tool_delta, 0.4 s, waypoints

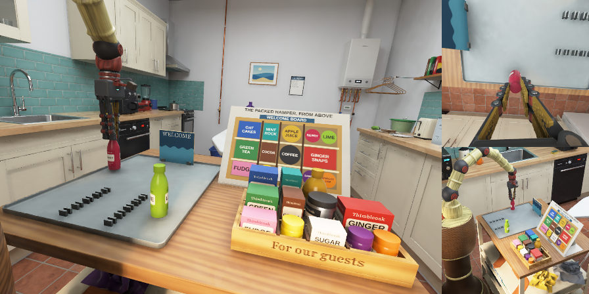R -374 142 734, 0 100 1, -12 1 -99, 25. Base. Camera 288, 1 22 97, 100 -7 0

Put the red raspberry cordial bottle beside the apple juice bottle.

R559516457500500501494 B500500500
